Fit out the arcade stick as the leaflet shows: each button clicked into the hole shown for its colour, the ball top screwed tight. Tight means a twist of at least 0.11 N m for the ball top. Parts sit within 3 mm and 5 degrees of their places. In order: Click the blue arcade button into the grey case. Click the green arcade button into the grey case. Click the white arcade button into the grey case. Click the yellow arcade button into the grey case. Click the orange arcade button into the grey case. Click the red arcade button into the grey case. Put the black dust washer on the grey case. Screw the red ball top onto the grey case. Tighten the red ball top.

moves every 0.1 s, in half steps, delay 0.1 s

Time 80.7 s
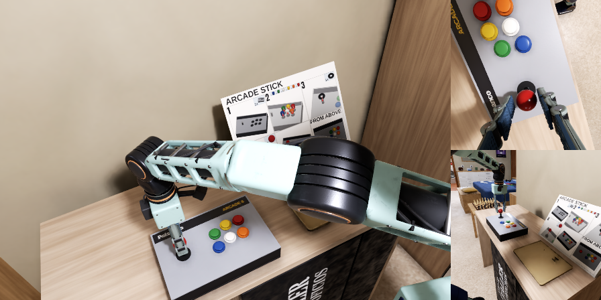C542 R455669360500600500553500415043e527572317

R500500500498390501500e505492514
R500500500498390501500
R502500499500388500500
R500500500500388500500
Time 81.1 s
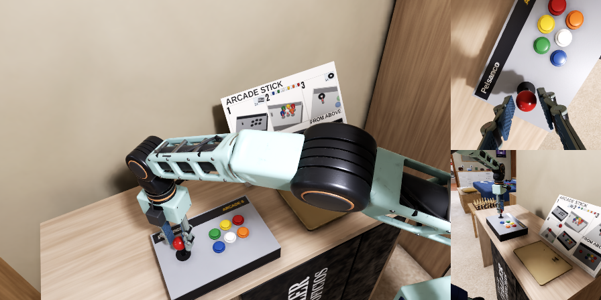C542 R455669360500600500598500482043e528570321

R500500500499390498500
R500500500499390498500
R500500500498390501500
R500500500498390501500
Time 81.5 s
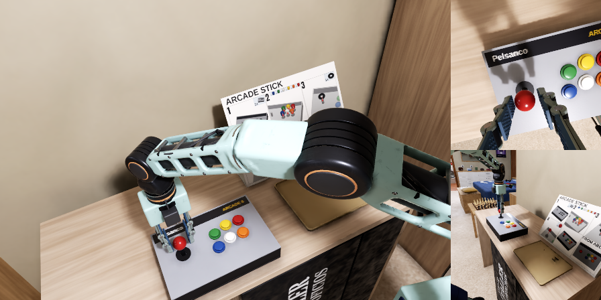C542 R455669360500600500579500561043e530569326

R500500500500390500500
R500500500500390500500
R500500500500388500500
R500500500500390500500e504500517
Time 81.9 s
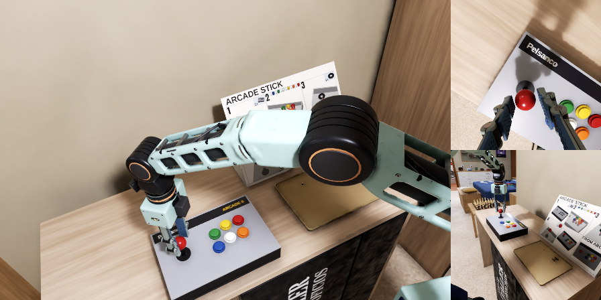C542 R455669360500600500509500600043e532568330

R500500500499390498500
R500500500497390499500
R501500502498390501500
R500500500500390500500
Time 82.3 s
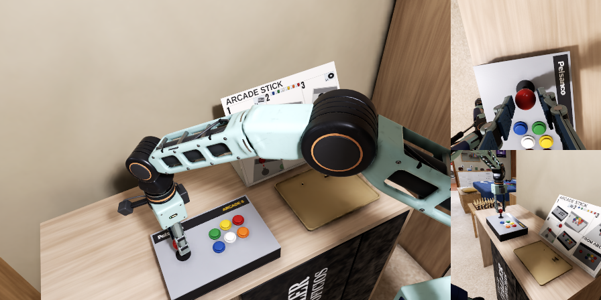C542 R455669360500600500432500573043e533568335

R499500498500392500500
R500502500500392500500
R502500499498390501500
R499500498498390501500
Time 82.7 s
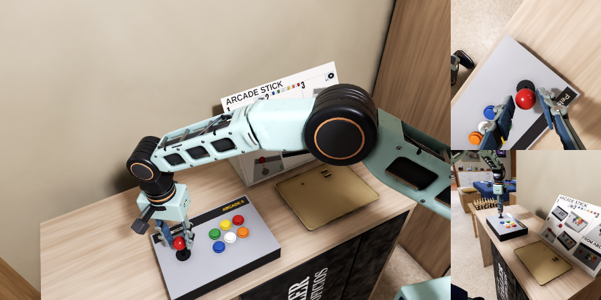C542 R455669360500600500400500500043e535569340

R500500500500390500500e503506515
R500500500500390500500
R500500500500398500500
R501500502500426500500
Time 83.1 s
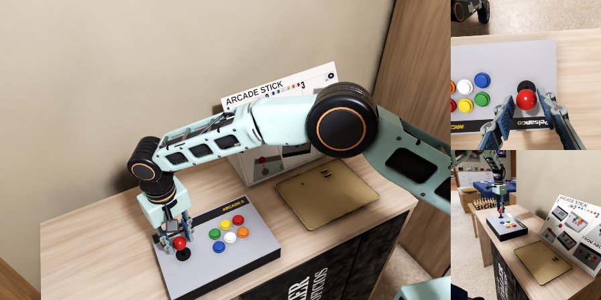C542 R455669360500600500432500426043e536570344

R498500501500450500500
R500500500500460500500
R500500500500464500500
R502502499499464498500e507516524
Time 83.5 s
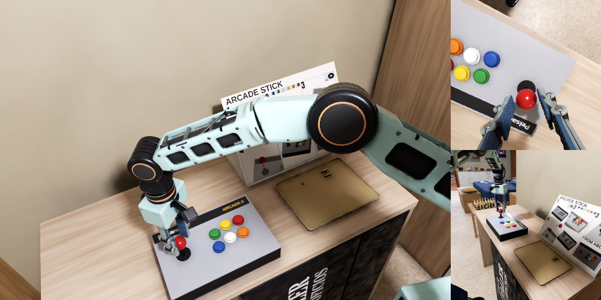C542 R455669360500600500466500406043e537571345

R500500500499470498500e511526538
R499500503498486501500
hold
R499500498500500500500
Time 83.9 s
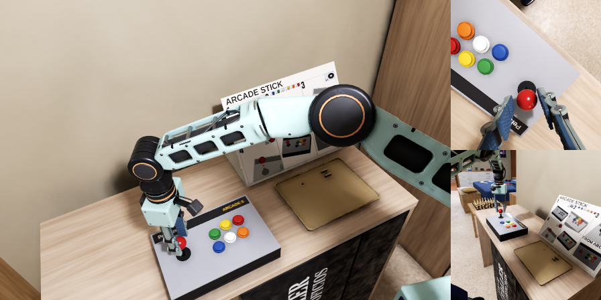C542 R455669360500600500482500402043e539574351

R499500498
R499500498
R498500497
R497500495
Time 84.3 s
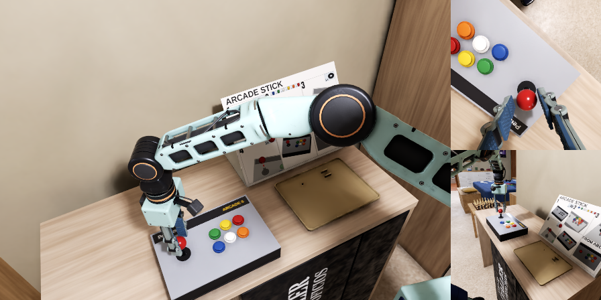C542 R455669360500600500482500402043e538575350

hold
hold
R501500502500500500483
hold
